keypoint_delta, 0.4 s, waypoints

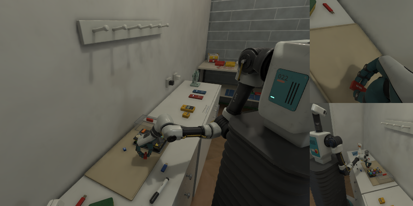R -69 612 618, -1 100 0, -100 -1 9, 13, tips 15 32 124, 23 60 126, 7 61 125, -10 40 60, -21 40 54. Base. Camera 1487, -1 45 89, 100 3 0

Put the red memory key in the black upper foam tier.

R552467568485501494513501504t501515495i498491497m499494497r500501497l500500498 B500500500
